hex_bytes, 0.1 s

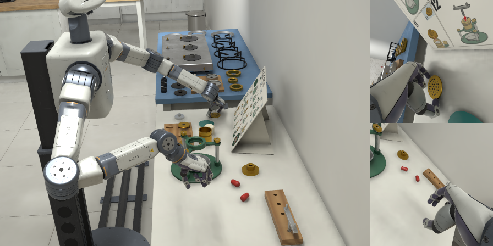R 1 873 1215, 0 100 0, 96 0 28, 38, tips 15 20 124, 23 73 126, 6 73 125, -10 40 66, -22 40 59. L 112 1042 2069, -29 92 27, -68 0 -74, 38, tips 14 -11 113, 15 -83 115, 7 -44 74, -10 -40 66, -21 -39 59. Base. Camera 1047, -2 47 88, 100 4 0

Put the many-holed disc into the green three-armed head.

8008008008008008009988008008008008008008008008008008008008008008008008008008008008009D98097EE7E08038207D2800800800800800800800800800800800800
